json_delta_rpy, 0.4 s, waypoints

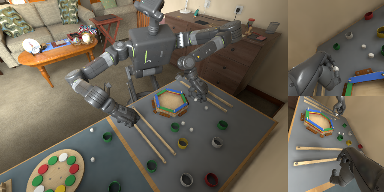R 542 -298 66, -1 -2 -100, 34 94 -2, 17, tips 17 24 107, 17 70 108, 6 44 74, -10 40 66, -22 39 60. L 526 92 72, 0 1 -100, -84 -54 -1, 5, tips 18 -32 107, 18 -59 109, 7 -45 63, -10 -43 56, -22 -42 51. Base. Camera 940 -333 637, -68 20 -70, 31 95 -3

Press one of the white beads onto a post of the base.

{"right": {"position": {"x": 45.8, "y": -91.3, "z": -11.1}, "rotation": {"roll": 0.6, "pitch": -0.4, "yaw": -18.1}, "thumb": {"thumb_x": -0.1, "thumb_y": -0.1, "thumb_z": 0.0}, "index": {"index_x": -0.1, "index_y": 0.0, "index_z": -0.1}, "middle": {"middle_x": -0.2, "middle_y": 0.1, "middle_z": -0.7}, "ring": {"ring_x": -0.1, "ring_y": 0.7, "ring_z": -0.9}, "little": {"little_x": 0.2, "little_y": 0.0, "little_z": 0.0}}, "left": {"position": {"x": -24.3, "y": -38.0, "z": -6.5}, "rotation": {"roll": -0.2, "pitch": 0.5, "yaw": -2.0}, "grip": 0.00, "thumb": {"thumb_x": -0.1, "thumb_y": -4.8, "thumb_z": -2.8}, "index": {"index_x": 1.2, "index_y": 7.4, "index_z": -3.9}, "middle": {"middle_x": 0.0, "middle_y": 0.3, "middle_z": 0.8}, "ring": {"ring_x": -0.2, "ring_y": 0.0, "ring_z": 0.0}, "little": {"little_x": 0.5, "little_y": -0.2, "little_z": 0.2}}, "base": {"forward": 0.3, "left": 0.0, "turn_left": 0.0}}
